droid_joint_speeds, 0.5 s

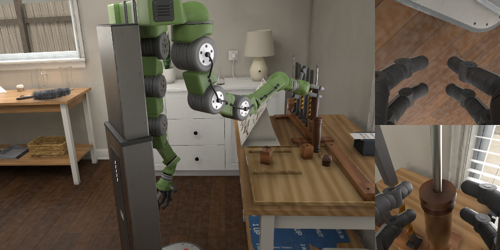R joints -19 19 36 50 142 44 -75, 806 -17 1018, 95 4 -32, 5 -100 0, 54, tips 19 -35 147, 18 35 146, -18 35 147, -18 -35 146. L joints 49 -15 1 56 144 68 144, 75 288 459, -36 -2 -93, -88 -33 34, 20, tips 18 18 146, 18 -18 146, -18 -18 146, -18 18 146. Torso joints 694. Base. Camera -398 -1186 1402, 39 87 -31, 90 -42 -5

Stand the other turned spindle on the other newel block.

[-0.05, -0.37, 0.25, 0.31, -0.06, 0.23, -0.11, 0.57, 0.000, 0.000, 0.000, 0.000, 0.000, 0.000, 0.000, 0.000, 0.000, 0.000, 0.002, 0.001, 0.00, 0.00, 0.00, 0.00, 0.00, 0.00, 0.00, 0.84, 0.000, 0.000, 0.000, 0.000, 0.000, 0.000, 0.000, 0.000, 0.000, 0.000, 0.000, 0.000, 0.000, 0.000, 0.000, 0.000]
